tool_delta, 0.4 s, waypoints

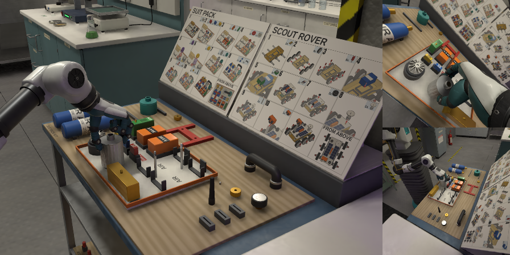R -206 468 938, 1 100 0, 73 -1 68, 52, tips 15 12 124, 24 80 126, 6 80 125, -10 43 56, -22 42 51. Base. Camera 535, 0 42 91, 100 0 0

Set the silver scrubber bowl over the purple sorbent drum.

R500500500502499593485t501521497i499488498m500489498r500500500l501500500 B500501500
